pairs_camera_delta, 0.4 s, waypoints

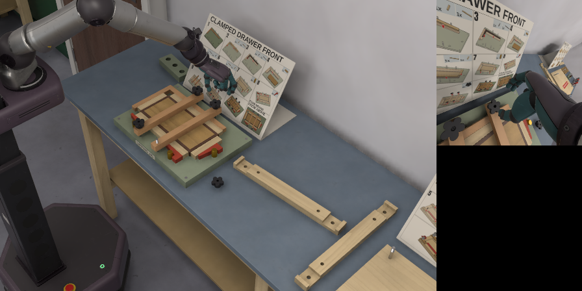R 4 -194 1992, 0 70 71, 99 10 -11, 54, tips 16 12 125, 24 82 125, 7 82 125, -10 40 66, -21 39 60. Base. Camera 1440, 0 -70 -71

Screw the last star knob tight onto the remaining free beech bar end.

position x=+58 y=+28 z=-113 rotation rx=+19.1 ry=+16.1 rz=-0.7 grip=+1 thumb thumb_x=+0 thumb_y=+0 thumb_z=+0 index index_x=+0 index_y=+0 index_z=+0 middle middle_x=+0 middle_y=+1 middle_z=+0 ring ring_x=+0 ring_y=+0 ring_z=+0 little little_x=+0 little_y=+0 little_z=+0 | base forward=+0 left=+0 turn_left=+0.0
